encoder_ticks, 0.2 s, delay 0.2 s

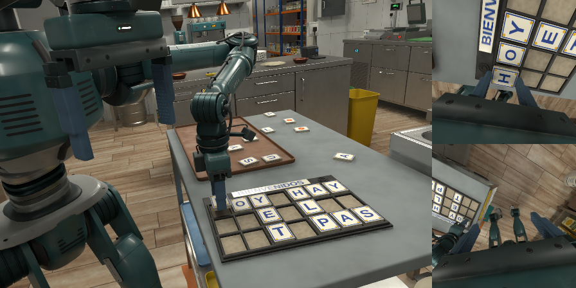R joints 99 21 -67 96 -78 115 -101, 412 -61 302, 0 0 -100, 0 -100 0, 110. L joints 93 58 -111 133 78 -76 122, 315 209 40, -1 1 -100, 72 -69 -1, 51. Torso joints 411. Base. Camera 698 -271 404, -57 74 -36, 81 58 -9
3172,2286,1287,3137,1158,3356,899,110,3107,2714,780,3564,2939,1186,3440,51,411,0,0,2048

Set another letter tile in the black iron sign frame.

3172,2286,1287,3137,1158,3356,899,110,3096,2701,776,3562,2920,1192,3460,41,411,0,0,2048
